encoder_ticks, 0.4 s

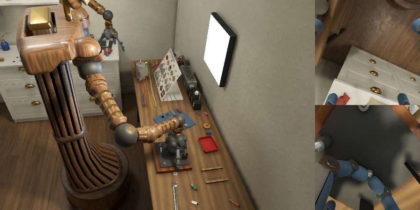R joints 84 78 -117 109 69 -70 45, 510 -501 871, -1 0 -100, 97 -23 -1, 6, tips 0 -12 164, 121 0 175, 2 14 165, -116 0 177. L joints 107 124 -112 139 100 -52 83, 330 528 1127, 0 0 -100, -49 -87 0, 195, tips 0 110 179, 110 0 179, 0 -110 179, -110 0 179. Torso joints 447. Base. Camera 18 -1461 2166, 27 72 -64, 94 -33 2
2999,2936,719,3283,2834,1256,2561,6,0,-12,164,121,0,175,2,14,165,-116,0,177,3262,3455,779,3630,3185,1460,2995,195,0,110,179,110,0,179,0,-110,179,-110,0,179,447,0,0,2048

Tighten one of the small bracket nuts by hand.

3006,2923,727,3282,2826,1247,2626,0,0,14,137,120,0,176,0,-26,121,-116,0,177,3261,3455,779,3629,3186,1460,2995,195,0,110,179,110,0,179,0,-110,179,-110,0,179,447,0,0,2048
